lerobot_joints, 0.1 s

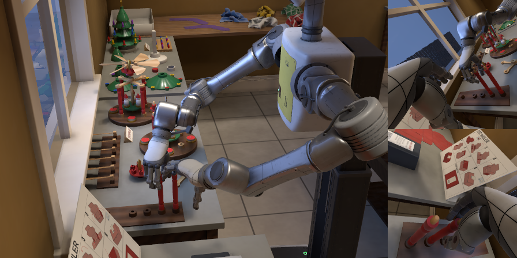R joints 52 17 -61 103 44 -68 19, 557 142 135, 0 0 -100, 41 91 0, 30, tips 15 27 134, 25 74 135, 6 74 135, -11 43 71. L joints -4 106 -34 129 32 15 39, 472 352 253, 27 -32 -91, -58 70 -42, 104, tips 9 10 133, 25 -112 135, 6 -113 135, -11 -113 131. Torso joints 776. Base. Camera 468 1440 1015, -2 -89 -47, -100 3 -2
{"right_j1.pos": 52.0, "right_j2.pos": 17.0, "right_j3.pos": -61.3, "right_j4.pos": 102.8, "right_j5.pos": 44.0, "right_j6.pos": -68.2, "right_j7.pos": 18.7, "right_grip.pos": 29, "right_thumb_x.pos": 14.7, "right_thumb_y.pos": 27.4, "right_thumb_z.pos": 134.3, "right_index_x.pos": 25.3, "right_index_y.pos": 74.1, "right_index_z.pos": 134.9, "right_middle_x.pos": 6.4, "right_middle_y.pos": 73.6, "right_middle_z.pos": 135.3, "right_ring_x.pos": -10.6, "right_ring_y.pos": 43.1, "right_ring_z.pos": 71.4, "left_j1.pos": -3.6, "left_j2.pos": 106.1, "left_j3.pos": -34.3, "left_j4.pos": 129.0, "left_j5.pos": 32.1, "left_j6.pos": 15.2, "left_j7.pos": 39.1, "left_grip.pos": 100, "left_thumb_x.pos": 8.8, "left_thumb_y.pos": 9.9, "left_thumb_z.pos": 133.1, "left_index_x.pos": 24.9, "left_index_y.pos": -112.4, "left_index_z.pos": 134.9, "left_middle_x.pos": 6.5, "left_middle_y.pos": -112.6, "left_middle_z.pos": 135.3, "left_ring_x.pos": -11.3, "left_ring_y.pos": -113.2, "left_ring_z.pos": 131.3, "t1.pos": 776.2, "forward.pos": 0.0, "left.pos": 0.0, "turn_left.pos": 0.0}

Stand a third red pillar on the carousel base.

{"right_j1.pos": 51.3, "right_j2.pos": 16.8, "right_j3.pos": -61.9, "right_j4.pos": 102.1, "right_j5.pos": 43.2, "right_j6.pos": -67.2, "right_j7.pos": 18.3, "right_grip.pos": 30, "right_thumb_x.pos": 14.6, "right_thumb_y.pos": 27.5, "right_thumb_z.pos": 134.3, "right_index_x.pos": 25.2, "right_index_y.pos": 74.1, "right_index_z.pos": 134.9, "right_middle_x.pos": 6.4, "right_middle_y.pos": 73.7, "right_middle_z.pos": 135.3, "right_ring_x.pos": -10.6, "right_ring_y.pos": 43.1, "right_ring_z.pos": 71.5, "left_j1.pos": -3.6, "left_j2.pos": 106.1, "left_j3.pos": -34.3, "left_j4.pos": 129.0, "left_j5.pos": 32.1, "left_j6.pos": 15.2, "left_j7.pos": 39.1, "left_grip.pos": 100, "left_thumb_x.pos": 8.8, "left_thumb_y.pos": 9.9, "left_thumb_z.pos": 133.1, "left_index_x.pos": 24.9, "left_index_y.pos": -112.4, "left_index_z.pos": 134.9, "left_middle_x.pos": 6.5, "left_middle_y.pos": -112.6, "left_middle_z.pos": 135.3, "left_ring_x.pos": -11.3, "left_ring_y.pos": -113.2, "left_ring_z.pos": 131.3, "t1.pos": 776.2, "forward.pos": 0.0, "left.pos": 0.0, "turn_left.pos": 0.0}
